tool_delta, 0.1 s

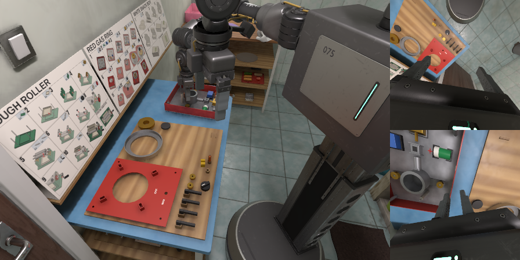R -37 647 930, 0 100 0, 18 0 -98, 25. L 32 292 413, 0 100 0, 33 0 -94, 110. Base. Camera 779, 0 69 73, 100 0 0

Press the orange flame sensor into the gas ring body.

R506552500499500483500 L500500500 B500500500
